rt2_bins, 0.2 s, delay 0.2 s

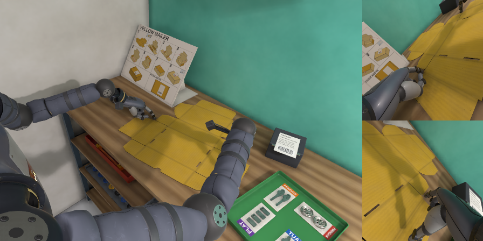R 700 -86 840, -15 -8 -99, 87 47 -17, 73, tips 15 -12 123, 15 107 123, 6 44 75, -10 41 67, -22 39 59. L 571 332 820, 9 -2 -100, -97 21 -9, 0, tips 33 -78 94, 29 -113 120, 5 -40 64, -10 -38 59, -22 -38 54. Base. Camera 133 -424 1501, 53 59 -61, 77 -64 6

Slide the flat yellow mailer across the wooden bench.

0 108 126 128 128 128 120 65 128 128 128 128 128 128 128 128 128 128 128 128 128 128 128 119 129 128 129 128 121 255 128 128 128 128 129 128 128 128 128 128 128 128 128 128 128 128 128 128
